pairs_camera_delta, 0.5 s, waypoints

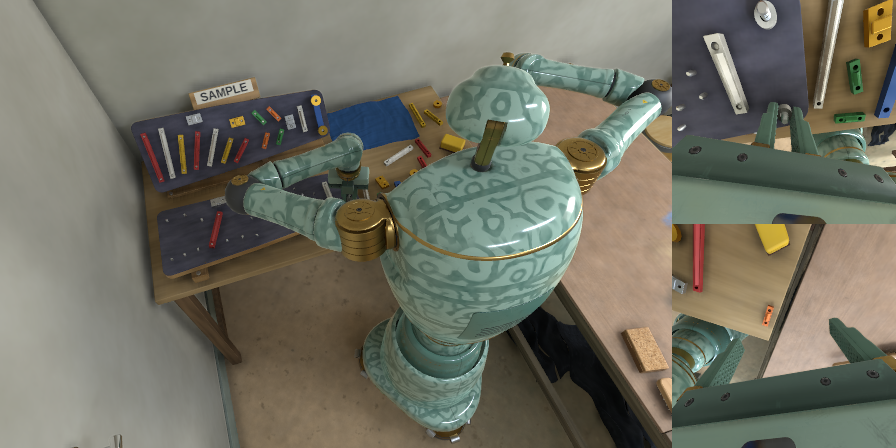R 493 -280 1280, 4 54 84, 62 -68 40, 110. L 40 -77 1291, 5 54 84, 100 4 -9, 17. Base. Camera 1120, -5 -54 -84

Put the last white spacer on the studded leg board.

R: position x=+0 y=+0 z=+0 | L: position x=+1 y=+5 z=+6 grip=-17 | base forward=+0 left=+0 turn_left=+0.0
